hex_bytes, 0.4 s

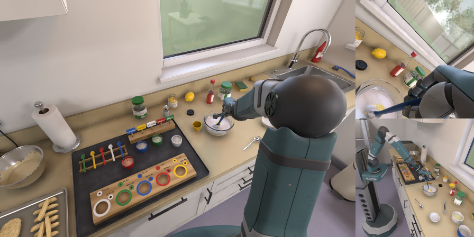R 242 577 628, 7 96 28, 10 -29 95, 1, tips 16 34 124, 24 51 125, 7 48 125. Base. Head -2 44. Camera 752, 0 70 71, 100 0 0

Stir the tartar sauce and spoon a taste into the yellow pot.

88D9EC7ECA4D64943FFFF800800800800800800800800800800800800800800
